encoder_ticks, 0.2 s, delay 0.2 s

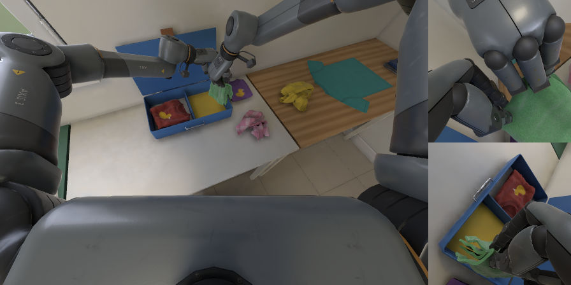R joints 118 35 -140 79 -12 36 79, 620 -41 224, 37 -27 -89, -24 90 -38, 2, tips 14 32 124, 24 51 125, 6 51 126, -13 47 120. L joints 84 45 -107 72 13 23 71, 691 -9 222, 24 -32 -91, -29 88 -39, 3, tips 19 -33 123, 24 -52 125, 6 -53 126, -13 -47 121. Torso joints 700. Base. Head 0 63. Camera 114 0 655, 45 0 -89, 0 -100 0
3388,2450,451,2947,1907,2454,2947,2,14,32,124,24,51,125,6,51,126,-13,47,120,3008,2561,832,2868,2191,2309,2861,3,19,-33,123,24,-52,125,6,-53,126,-13,-47,121,700,0,0,2048,2047,2764

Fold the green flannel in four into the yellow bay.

3353,2453,475,2869,1792,2493,3019,0,21,69,108,22,31,115,6,38,120,-13,44,119,2957,2471,892,2736,2226,2354,2796,0,21,-64,110,22,-30,115,6,-41,119,-13,-47,120,700,0,0,2048,2047,2764
